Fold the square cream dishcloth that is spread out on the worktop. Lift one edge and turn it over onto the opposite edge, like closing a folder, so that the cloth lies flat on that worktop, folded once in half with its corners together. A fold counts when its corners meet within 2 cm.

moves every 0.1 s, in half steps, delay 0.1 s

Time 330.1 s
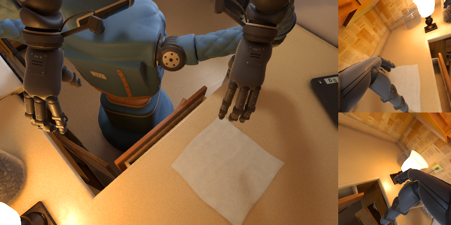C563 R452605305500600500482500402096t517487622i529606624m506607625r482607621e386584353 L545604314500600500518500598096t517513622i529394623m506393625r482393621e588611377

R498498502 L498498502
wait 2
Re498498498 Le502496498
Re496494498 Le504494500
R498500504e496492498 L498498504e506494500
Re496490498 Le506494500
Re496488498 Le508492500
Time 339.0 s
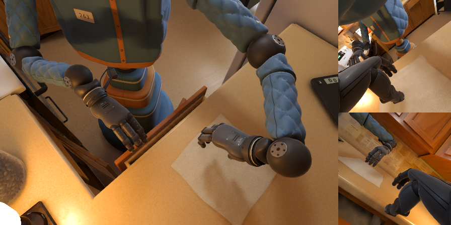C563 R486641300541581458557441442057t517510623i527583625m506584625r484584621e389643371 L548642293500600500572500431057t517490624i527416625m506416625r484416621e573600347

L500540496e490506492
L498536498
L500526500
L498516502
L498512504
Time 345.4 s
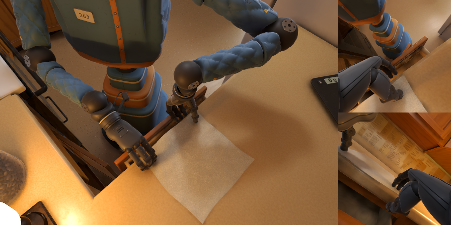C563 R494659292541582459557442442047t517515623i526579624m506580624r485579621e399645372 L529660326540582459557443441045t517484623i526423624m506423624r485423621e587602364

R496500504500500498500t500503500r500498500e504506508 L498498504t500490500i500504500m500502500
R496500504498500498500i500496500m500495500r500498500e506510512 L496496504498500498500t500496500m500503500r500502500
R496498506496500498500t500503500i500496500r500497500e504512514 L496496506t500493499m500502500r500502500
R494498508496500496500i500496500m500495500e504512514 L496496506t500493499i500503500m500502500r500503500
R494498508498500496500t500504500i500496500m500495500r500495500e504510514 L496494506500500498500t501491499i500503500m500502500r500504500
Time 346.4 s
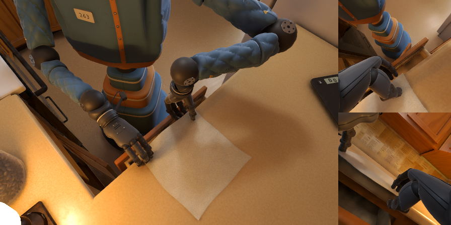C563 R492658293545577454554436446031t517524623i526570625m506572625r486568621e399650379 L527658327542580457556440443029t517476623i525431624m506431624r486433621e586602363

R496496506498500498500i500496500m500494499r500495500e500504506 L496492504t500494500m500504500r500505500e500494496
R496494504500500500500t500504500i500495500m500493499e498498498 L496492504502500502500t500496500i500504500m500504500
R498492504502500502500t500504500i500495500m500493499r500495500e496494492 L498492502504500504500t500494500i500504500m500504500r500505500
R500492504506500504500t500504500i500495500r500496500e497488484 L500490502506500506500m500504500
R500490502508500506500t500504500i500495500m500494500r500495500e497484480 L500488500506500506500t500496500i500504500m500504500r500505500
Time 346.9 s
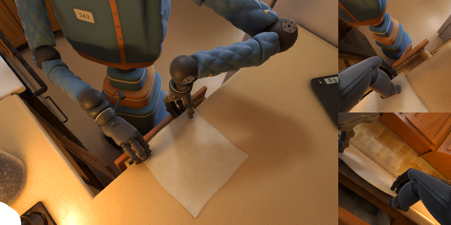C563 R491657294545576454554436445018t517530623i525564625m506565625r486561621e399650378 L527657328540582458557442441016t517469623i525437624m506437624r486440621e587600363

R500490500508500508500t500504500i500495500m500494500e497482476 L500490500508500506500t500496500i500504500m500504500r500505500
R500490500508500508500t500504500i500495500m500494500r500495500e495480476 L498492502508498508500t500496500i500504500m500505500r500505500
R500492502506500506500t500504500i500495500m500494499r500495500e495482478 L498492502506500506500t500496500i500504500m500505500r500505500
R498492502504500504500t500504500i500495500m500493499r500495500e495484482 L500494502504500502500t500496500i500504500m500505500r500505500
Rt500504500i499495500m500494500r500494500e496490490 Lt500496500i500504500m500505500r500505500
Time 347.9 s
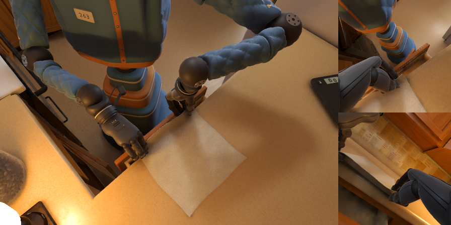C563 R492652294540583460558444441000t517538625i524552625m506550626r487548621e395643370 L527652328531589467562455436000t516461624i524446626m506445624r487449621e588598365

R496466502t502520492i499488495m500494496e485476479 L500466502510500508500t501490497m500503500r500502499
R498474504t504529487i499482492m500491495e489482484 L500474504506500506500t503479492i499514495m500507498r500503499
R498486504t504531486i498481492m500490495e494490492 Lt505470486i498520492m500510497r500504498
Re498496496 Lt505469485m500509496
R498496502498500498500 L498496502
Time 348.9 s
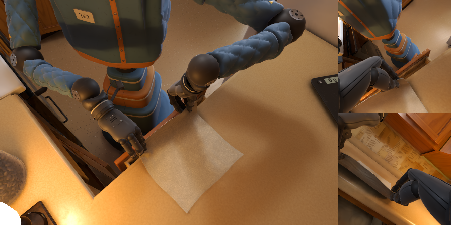C563 R491646294541582459557443442000t516539624i524550625m506550625r487547621e393639367 L527646328526593473565463434000t515459624i524447626m506448624r487452620e589596365

R500472502e491474480 L502472502506500506500
R500446500e481448459 L502446500512500512500
R500418498e478420445 L506420496519500517500
R502400498502500502500e484410443 L506400494523500521500
R502388498e492404448 L506390494525500523500
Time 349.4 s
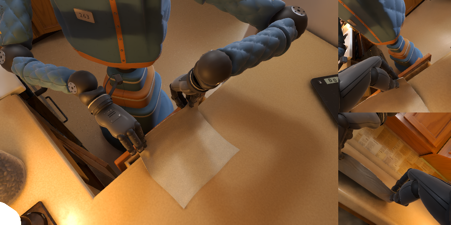C563 R492633293540582459557443442000t516539624i524550625m506550625r487547621e389624356 L528633328515597484568478430000t515459624i524447626m506448624r487452620e589592364

R502386498502500502500e496402456 L506390496525500525500
R502384498e501404464 L506388496525500525500
R504392498502500500500e503400470 L508394494525500523500
R508416492e509416480 L512418488521500519500
R512438486e516434489 L515442484518500515500e485486477
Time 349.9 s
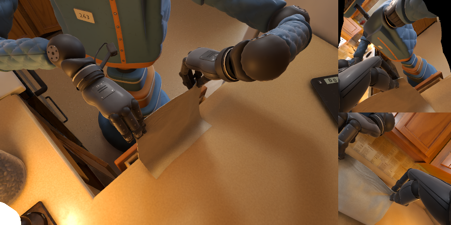C563 R493604292539583461558444440000t516539624i524550625m506550625r487547621e389599347 L529604326492599507569511429000t515459624i524447626m506448624r487452620e585589358

R517452485e518440491 L517456483516500513500e490468488
R525484475498500498500e524450493 L527486473510500506500e498456498
R537522463496500498500e536466497 L539522461e500458502
R546542454494500496500e552478500 L548542454498498500500e498462498
R550548450494500494500e564496502 L550548452496500498500e488466490
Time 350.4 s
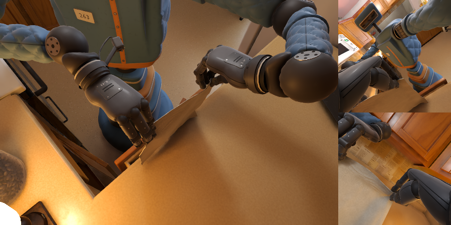C563 R501601283540582460557443441000t516539624i524550625m506550625r487547621e398586346 L537601318484597516568523430000t515459624i524447626m506448624r487452620e584579357

R548554452494500494500 L548554452492500492500e487478484
R542568455494500496500 L543568457488500488500e487496484
R531582467494500496500 L531582469486500486500e492510492
R514596486 L514594488483500481500e504520502
R502594498 L500590502481500481500e512520512
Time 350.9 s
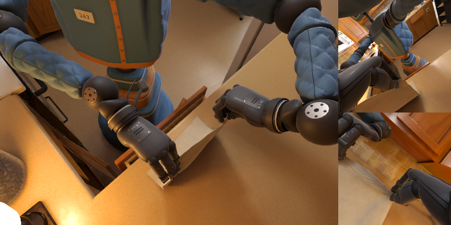C563 R513620271543579456555438444000t516539624i524550625m506550625r487547621e414598349 L549620305492599508570511429000t515459624i524447626m506448624r487452620e583578355

R498572504 L496570506484500485500
R496546504 L498546506490500490500
R496520504 L498522504494500494500
hold
hold
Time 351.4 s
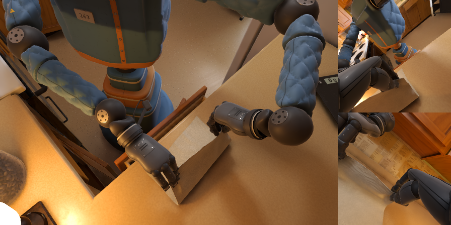C563 R513635271544578456555438444000t516539624i524550625m506550625r487547621e416605351 L549634305502600498570497429000t515459624i524447626m506448624r487452620e585581358

R498496504
R496498504 L494500508498500498500
R494502502502500502500 L486504512492500492500
R490506502504500504500 L475510517486500486500
R488512504506500504500 L467516523481500479500
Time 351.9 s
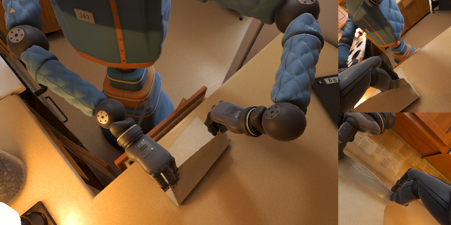C563 R513636271542580457556440443000t516539624i524550625m506550625r487547621e416604351 L547636307508599492570489429000t515459624i524447626m506448624r487452620e586581359

R482522509506500506500 L461524529477500477500
R477528517506500506500 L461532533475500477500
R475536523508500506500 L463540535475500477500
R475540525508500508500e478524503 L465544535477500479500
R479540523506500506500e482526505 L473542529481500483500
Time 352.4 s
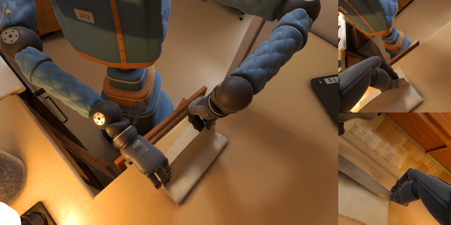C563 R507645274537585463559447439000t516539624i524550625m506550625r487547621e411607350 L539645313529591471564459435000t515459624i524447626m506448625r487452620e588582363

R485536518504500504500 L481538521486500488500
R490524510 L488528514492500492500
R496510506 L492512508
L496500506
R498496504
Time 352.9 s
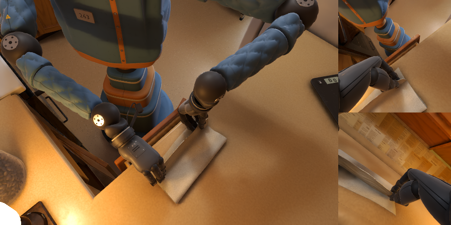C563 R505652276535586464560450438000t516539624i524550625m506550625r487547621e409611351 L536652315535587465561450438000t515459624i524447626m506448625r487452620e588583362

hold
Lt506470486i498520491m500508496
R498496504 Lt504477491i499515494m500505497r500498500
Rt505529487 L498496504t503490496i499506497m500502499r500496501
R496496504t503522491i499489495m500495496r500503500 Lt502505499i501495499m500494500r499490501
R496494506t502511496i500499499m500499498r500504500 L496494506t502501499i500500499m500499500r500496501
R496494506t501497499i501508500m500508499r499511500 L496492506t502506500i501494499m500494500r499493501
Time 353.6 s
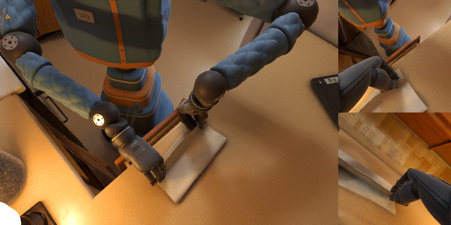C563 R505651277535586464560450438000t516540624i524551625m506551625r487549621e408611351 L536651316535587465561451438000t516461623i524446625m506445625r487446620e588583363

R496494508t501499500i500503500m500503500r500505500 L496492506t501504500i500497500m500497500r500497500
R492494510t501492500i501508499m500508500r499507500 L492494508t500508500i501492500m500492500r499492500
R490494514t500495500i500504499m500503500r500503500 L490494512t500503500i500497500m500498500r500498500
R485492516t500492500i501508500m500507500r499508500 L485492516t500507500i501493500m500494500r499493500
R483490519t500497500i500503500m500502500r500504500 L485490518t500503500i500497500m500498500r500498500
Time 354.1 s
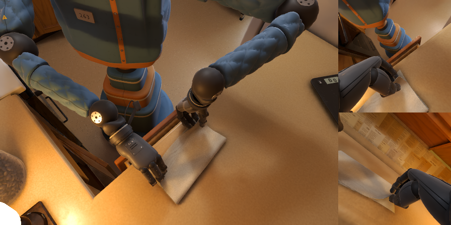C563 R503650279535586464560450438008t517535623i525559624m506559624r486558621e404612351 L534650318535587465561451438012t517467623i525439624m506439625r486439621e588583363

R483488519t500493500i501507500m500507500r499508500 L485486516502500502500t500508500i501493500m500493500r499492500
R483484519t500497500i500502500m500503500r500503500 L488480514506500506500t500502500i500498500m500498500r500498500
R481476521t500492500i501507500m500508500r499507500 L490474510508500508500t500507500i501493500m500493500r499493500
R479468521t500497500i500503500m500503500r500502500 L494468508510500510500t500502500i500498500m500497500r500498500
R479464521t500493500i501507500m500507500r499507500 L494464506512500510500t500507500i501493500m500493500r499493500
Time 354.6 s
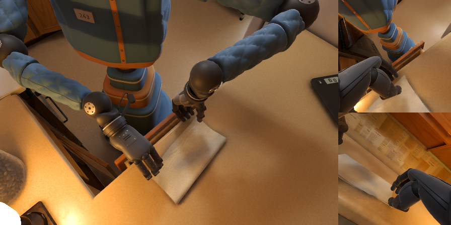C563 R499646283535586464560450438024t517526623i525567624m506567624r486567621e396612350 L531646321530590469563457436027t517475623i526431624m506431625r485431621e588582363

R481462523t500497500i500503500m500502500r500503500 L494462506512500510500t500502500i500498500m500498500r500498500
R479464523t500493500i501507500m500507500r499507500 L494464506512500512500t500507500i501493500m500493500r499493500e498490498
R479464523t500497500i500502500m500502500r500502500 L496464508512500512500t500502500i500498500m500498500r500498500e500488500
R479462523t500493500i501507500m500507500r499507500 L494464508512500510500t500507500i501493500m500493500r499493500
R479464521t500497500i500502500m500502500r500502500 L494466506514500510500t500502500i500498500m500498500r500499500
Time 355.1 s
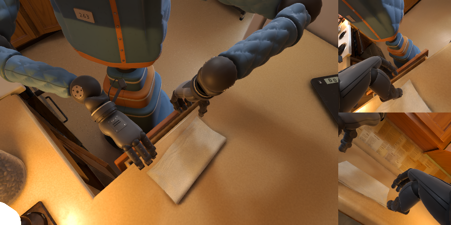C563 R493637289535586464560450438038t517520623i526574624m506574624r485574621e387608349 L530636323519596479567472431040t517481623i526425624m506425625r485424621e589580364

R479464521t500493500i501507500m500507500r499507500 L494466506512500510500t500507500i501494500m500493500r499494500
R481468521t500498500i500502500m500502500r500502500 L496468506510500510500t500502500i500499500m500499500r500499500
R483474517t500494500i501506500m500506500r499506500 L496474506508500508500t500506500i500495500m500495500r499494500
R490480514 L496482506506500506500r500496500
R494488508 L496490504504500502500
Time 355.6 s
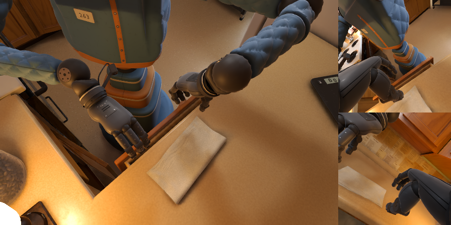C563 R488629294535586464560450438052t517513623i527581624m506581625r484581621e381604349 L528629324510599489569485429053t517488623i527419625m506418625r484418621e589579364

hold
Rm500501500
hold
hold
hold
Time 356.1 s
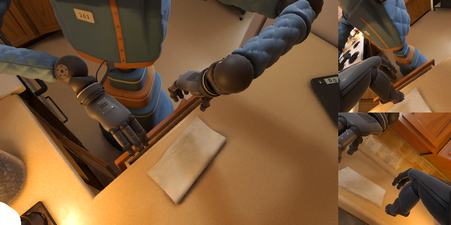C563 R488628294535586464560450438057t516510623i527583624m506584625r484583621e381604349 L528628324510599490569486429057t517490623i527417624m506416625r484416621e588579364

L500496502
hold
hold
hold
hold
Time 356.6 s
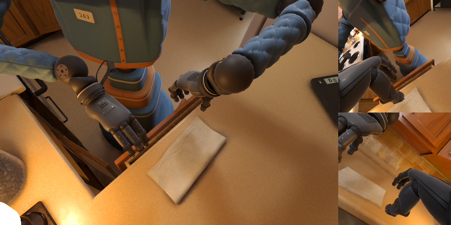C563 R488628294535586464560450438057t516510623i527583624m506584625r484583621e381604349 L528628324510599490569486429057t517490623i527417624m506416625r484416621e588579364

done
